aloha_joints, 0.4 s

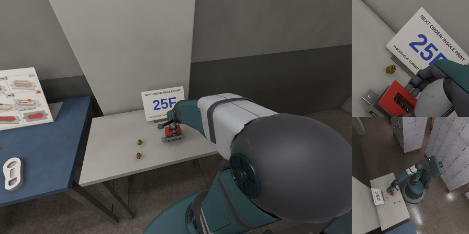R joints 12 -12 140 15 0, 438 -64 893, 0 0 -100, 98 -20 0, 46, tips 15 13 124, 21 73 125, 4 74 125. Torso joints 467. Base. Head -27 44. Camera 13 136 1423, 64 -33 -69, -45 -89 0
[0.206, -0.204, 2.438, 0.265, -0.003, 0.47, 0.015, 0.013, 0.124, 0.021, 0.073, 0.125, 0.004, 0.074, 0.125, 0.467, 0.000, 0.000, 0.000, -0.471, 0.768]

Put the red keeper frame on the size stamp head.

[0.207, -0.184, 2.449, 0.234, -0.004, 0.32, 0.016, 0.024, 0.123, 0.021, 0.067, 0.124, 0.004, 0.070, 0.124, 0.467, 0.000, 0.000, 0.000, -0.471, 0.768]
